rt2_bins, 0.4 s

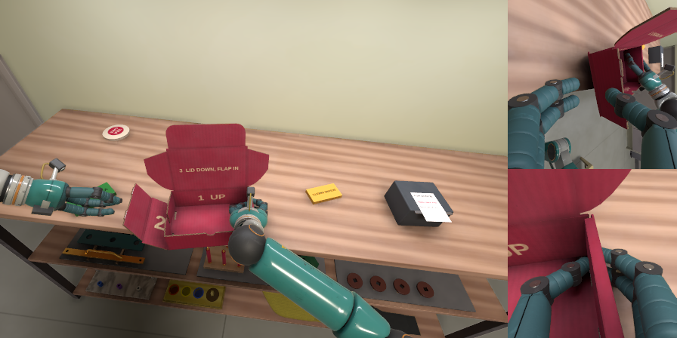R 577 -114 24, 80 19 -57, 25 -97 3, 3, tips 0 -9 144, 12 10 146, -12 11 146. L 428 188 100, 47 -66 -59, 1 -66 75, 30, tips 0 24 146, 12 -23 147, -12 -23 147. Base. Camera 169 -205 578, 70 15 -70, 26 -96 6

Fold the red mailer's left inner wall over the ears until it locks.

0 128 128 128 128 128 128 254 128 128 128 128 128 128 128 128 128 138 124 103 124 133 127 194 128 128 128 128 128 128 128 128 128 128 128 128
